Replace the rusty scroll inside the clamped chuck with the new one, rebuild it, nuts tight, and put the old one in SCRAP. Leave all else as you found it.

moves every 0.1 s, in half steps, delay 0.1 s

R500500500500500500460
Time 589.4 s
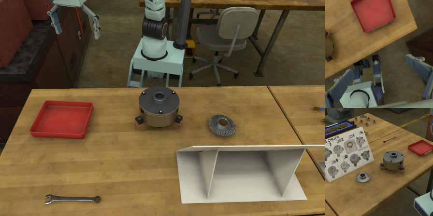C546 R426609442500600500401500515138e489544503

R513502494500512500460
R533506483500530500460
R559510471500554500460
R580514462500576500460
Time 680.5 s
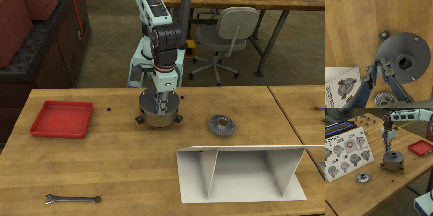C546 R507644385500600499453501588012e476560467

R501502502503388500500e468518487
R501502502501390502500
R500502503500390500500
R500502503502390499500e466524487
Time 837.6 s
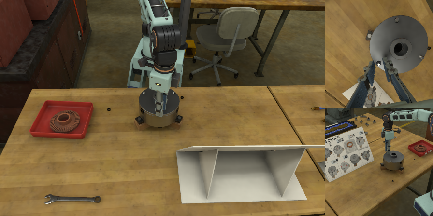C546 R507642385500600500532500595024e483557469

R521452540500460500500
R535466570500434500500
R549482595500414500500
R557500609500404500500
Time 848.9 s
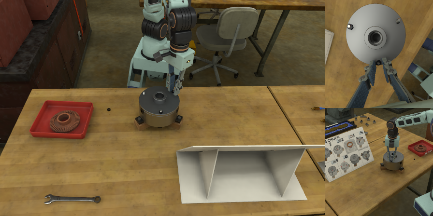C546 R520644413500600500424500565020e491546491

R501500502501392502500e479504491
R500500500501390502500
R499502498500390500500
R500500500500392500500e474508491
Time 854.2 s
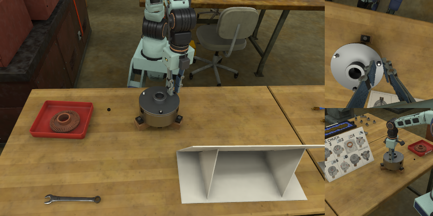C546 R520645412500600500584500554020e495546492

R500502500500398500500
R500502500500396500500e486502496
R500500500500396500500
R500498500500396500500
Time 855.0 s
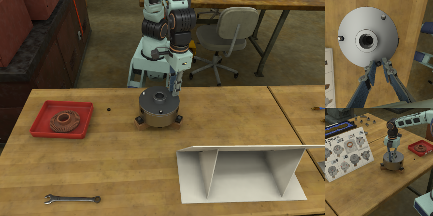C546 R520645412500600500448500586020e492546491

R500500500500396500500
R500500500500398500500
R501500502498398501500
R498500501498398501500e478504492
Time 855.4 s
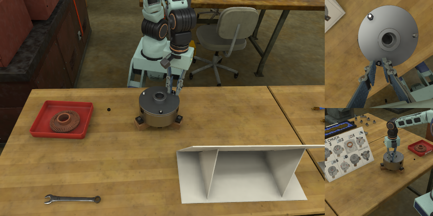C546 R520645413500600500401500515020e488547490

R500500500501396502500
R499502498501398502500
R500502500500398500500
R500500500500396500500
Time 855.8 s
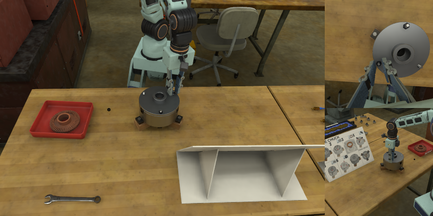C546 R520645412500600500414500450020e484548488

R500500500500396500500e462514482
R500500500500398500500
R498500501500398500500
R500500500501396502500
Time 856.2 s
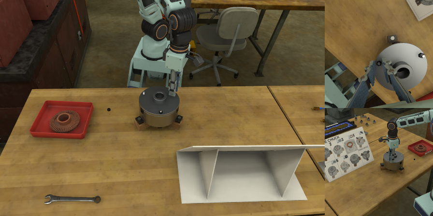C546 R520645413500600499474500403020e476550485

R500502500501396502500e449530470
R500502500500398500500
R500500500500398500500
R500500500500398500500
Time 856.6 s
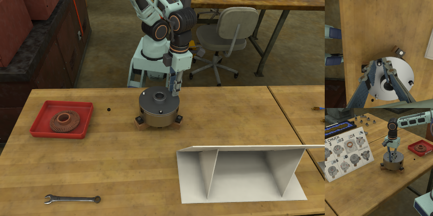C546 R520645413500600500550500413020e466556480

R500502500500398500500
R500502500500404500487e456544464
R500500500501442502500
R500500500501490502500
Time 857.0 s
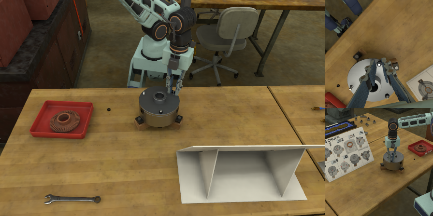C546 R520645412500600500594499467014e456565473

R498500501500548500500
R498500501500590500500
R498500501500608500500
R498500501500612500500
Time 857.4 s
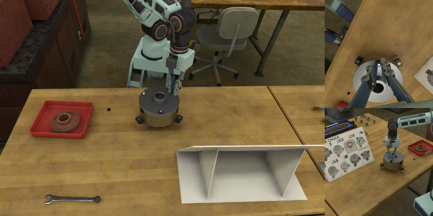C546 R520645412501600500565499424012e462559477

R498500501501612502500
R498500501501612502500e554468530
R498500501500614503500
R498500501500612503500
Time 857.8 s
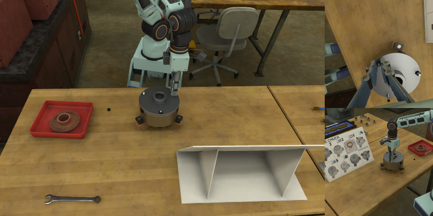C546 R520645412501600500488500401012e473552483

R498498501500612500500
R498498501500612500500e540484519
R498498501500612500500
R498498501500612500500
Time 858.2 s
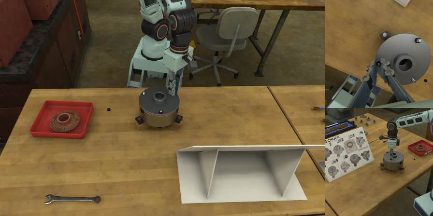C546 R520645412500600500425500433012e481549487

R500498503501612502500
R500498503501610502500
R500498503500612500500
R500498503500614500500e514496507
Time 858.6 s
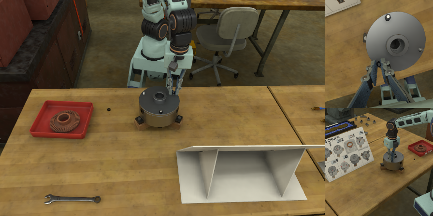C546 R520645412500600500400500510012e487547489

R500498503500612500500
R500498503500612500500
R501498502500614500500
R501498502502612499500
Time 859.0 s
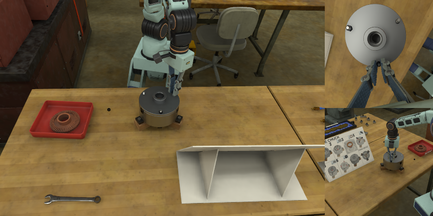C546 R520645412500600500450500587012e491546491

R501498502500610500500
R501498502500612500500
R501498502499612498500
R501498502499610498500
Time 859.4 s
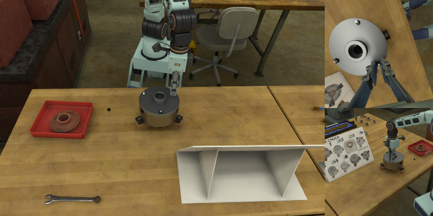C546 R520645412500600500520500598012e493546491

R501498502500610500500
R501498502500604500510
R500498500500568500508
R500498500500528500500
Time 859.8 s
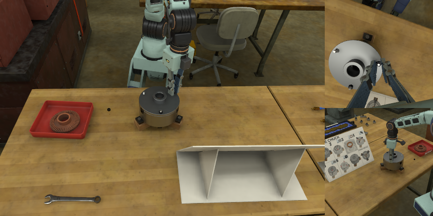C546 R520645413500600500583500556019e495546492

hold
hold
hold
hold
R500500500500456500500e489502496
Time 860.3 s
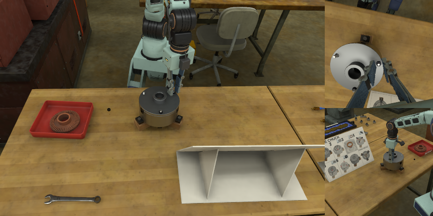C546 R520645413500600500586500551020e496546492

R500500500500414500500
R497500500500396500500
R500500500500396500500
R500500500500396500500
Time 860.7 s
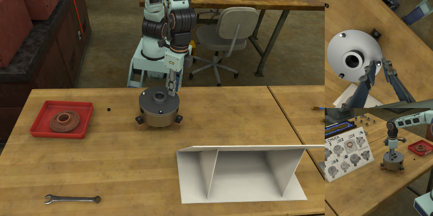C546 R520645413500600500541500591020e494546492

R500500500500398500500
R500500500500396500500
R500500500500396500500
R500500500500394500500e485502494
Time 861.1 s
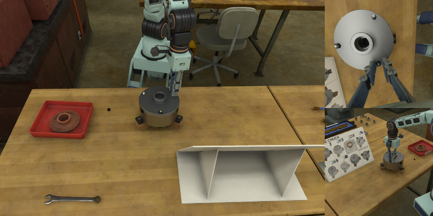C546 R520645413500600500465500594020e493546491

R500500500500396500500
R500500500500396500500
R500500500498396501500
R500500500498396501500e481504493
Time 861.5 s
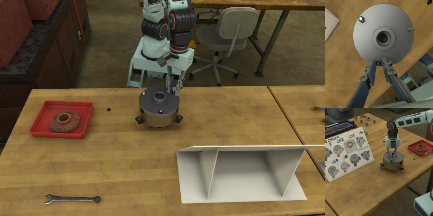C546 R520645413500600500405500532020e489546490

R500500500501396502500
R499500498501398502500
R500500500500396500500
R501500502500394500500
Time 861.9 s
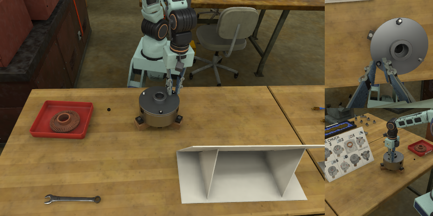C546 R520645412500600500407500464020e486547489

R500502500500396500500e467512486
R500502500500396500500
R497500500500396500500
R501500502501396502500e454520476
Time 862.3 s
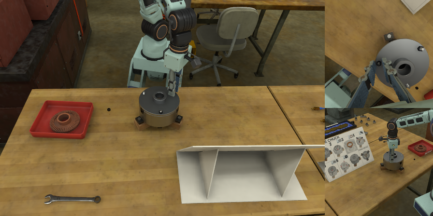C546 R520645412500600500459500409020e479549487

R501500502501396502500
R499500498500396500500
R500500500500396500500
R500502500500396500500
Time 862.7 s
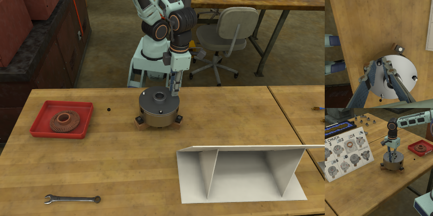C546 R520645413500600500536500407020e469554482

R500502500500398500500e449540464
R500500500500396500500
R500500500500404500487
R500500500501442502500
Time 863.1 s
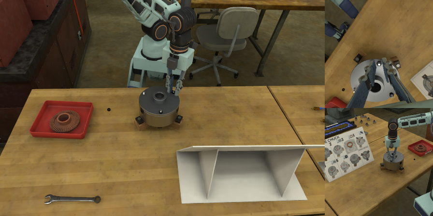C546 R520645412500600499591499458020e458562475

R500500500501490502500
R500502500500544500500
R498500501500584500500
R498500501500600500500
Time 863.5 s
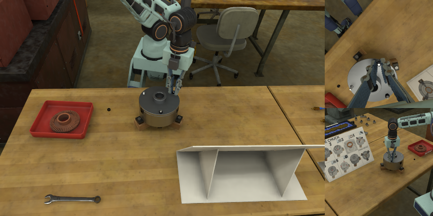C546 R520645412500600500588500453012e457564473

R498500501500604500500e545464532
R498500501500606500500
R498500501501606502500
R498500501501606502500
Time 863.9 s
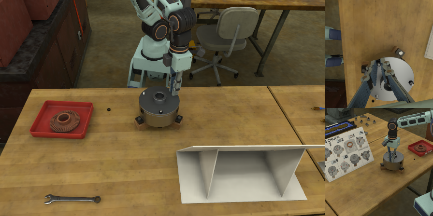C546 R520645412501600500530499405012e467556480

R498500501501604502500
R498500501500604503500e544480521
R498500501500604503500
R498500501500606500500
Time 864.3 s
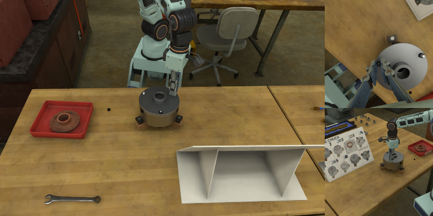C546 R520645412500600500455500411012e477550485

R498500501500606500500
R498500501500606500500
R500500503500606500500
R500500503500602500500
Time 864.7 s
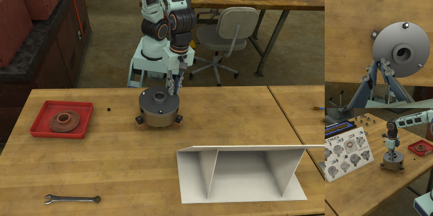C546 R520645412500600500405500469012e485548489

R500500503500602500500e514496504
R500500503500604500500
R500500503502606499500
R500500503502606499500
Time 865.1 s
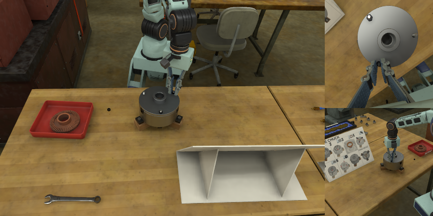C546 R520645412500600499411500545012e489546490

R501498502500602500500
R501498502500602500500
R501498502500604500500
R501498502500604500500
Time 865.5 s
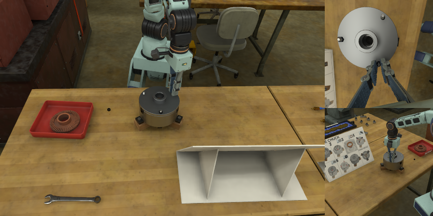C546 R520645412500600500468500595012e492546491

R501498502500602500500
R501498502499602498500
R501498502499602498500
R501498502500604500500
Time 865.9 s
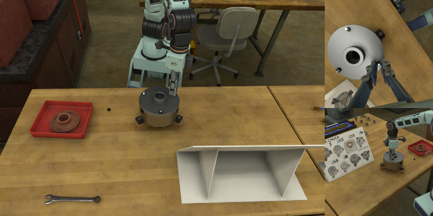C546 R520645412500600500543500590012e494546492

R500498500500598500510e499500498
R500498500500562500508
R500500500500526500500
hold
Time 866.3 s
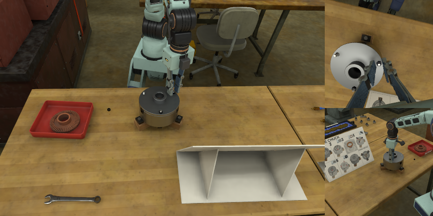C546 R520645413500600500585501552020e495546492

hold
hold
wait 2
R500500500500456500500
R500500500500414500500
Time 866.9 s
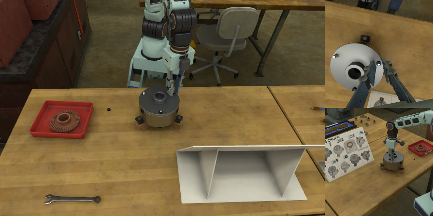C546 R520645412500600500586501551020e495546492

R500500500500398500500
R500500500500396500500
R500500500500396500500
R498500501500396500500
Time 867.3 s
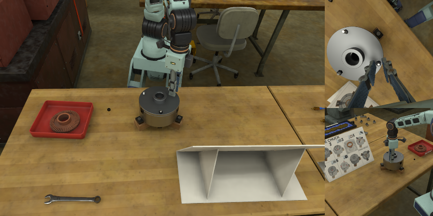C546 R520645412500600500533500595020e494546492

R500500500500396500500
R500500500501396502500e485504494
R500498500501396502500
R499500498500398500500
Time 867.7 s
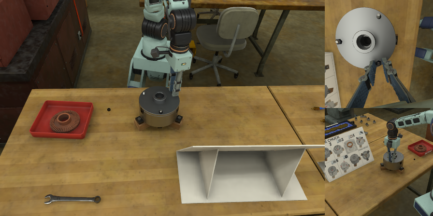C546 R520645413500600500456500590020e492546491

R500500500500396500500
R500500500500396500500
R500500500500396500500e481504493
R500500500500398500500
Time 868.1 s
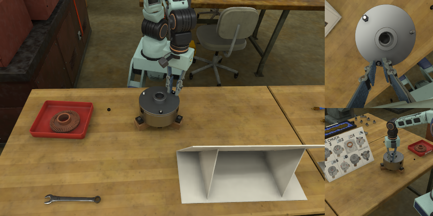C546 R520645412500600500403500524020e488547490

R500500500500398500500
R500500500500396500500
R498500501501398502500e471508488
R500500500501398502500
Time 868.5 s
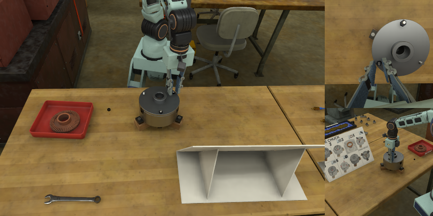C546 R520645412500600500414500449020e484548488

R499500498500398500500
R500502500500396500500e462512485
R498502501500396500500
R500500500500396500500
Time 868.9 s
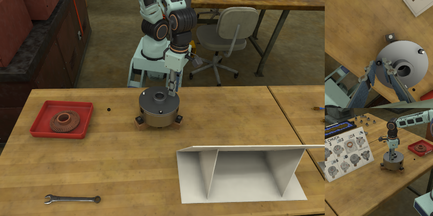C546 R520645413500600500465500406020e478550486

R501500502500396500500e451526476
R500500500500398500500
R499502498500398500500
R500500500500398500500
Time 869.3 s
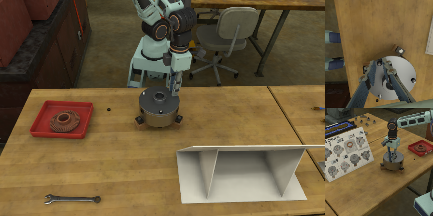C546 R520645413500600500541500409020e468555481

R500500500500398500500
R500500500500404500480e458542465
R500502500501442502500
hold
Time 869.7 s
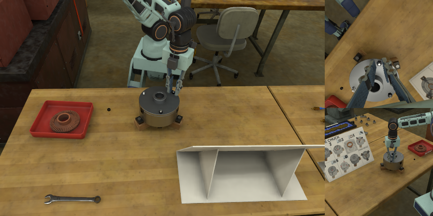C546 R520645413500600500595500467015e457564473

hold
R498500501500502500500
hold
R498500501500502500500
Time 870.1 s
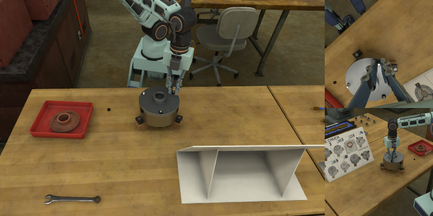C546 R520645412500600500595500470012e457564473

hold
R498500501500524500500
R498500501500564500500
R498500501500592500500
R498500501500602500500
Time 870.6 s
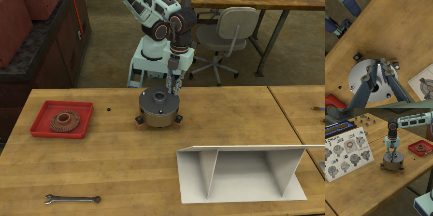C546 R520645412500600500587500450012e459562475

R498500501500604500500
R498500501501606502500e549468527
R498500501501606502500
R498500501501604502500
